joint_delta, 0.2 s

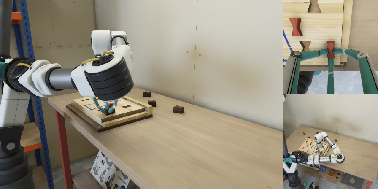R joints 142 84 -108 135 -73 103 0, 331 -299 915, 1 -2 -100, -63 -78 1, 13, tips 0 -13 199, 11 6 199, -12 7 199. Torso joints 198. Base. Camera -182 -1017 1215, 69 68 -26, 70 -71 -2

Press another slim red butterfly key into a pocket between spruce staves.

R489505495506487491499487t500508498i490492496m507495497 B500500500
